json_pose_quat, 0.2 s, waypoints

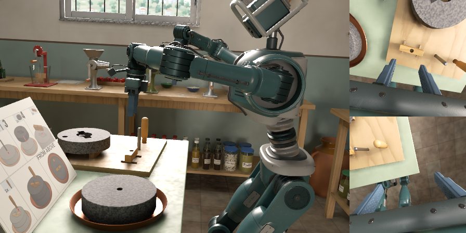R 384 -253 291, 9 0 -100, 0 -100 0, 110. L 506 80 211, 7 0 -100, 0 -100 0, 50. Base. Camera 265 1255 473, 7 -97 -22, -100 -9 5
{"right": {"position": [0.384, -0.253, 0.291], "rotation": [0.000, -0.999, 0.000, -0.043], "gripper": 0.110}, "left": {"position": [0.506, 0.080, 0.211], "rotation": [0.001, -0.999, 0.000, -0.033], "gripper": 0.050}, "base": [0.000, 0.000, 0.000]}

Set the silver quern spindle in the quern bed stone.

{"right": {"position": [0.391, -0.274, 0.285], "rotation": [0.002, -0.998, -0.005, -0.061]}, "left": {"position": [0.506, 0.030, 0.194], "rotation": [-0.002, -0.999, -0.001, -0.052], "gripper": 0.044}}
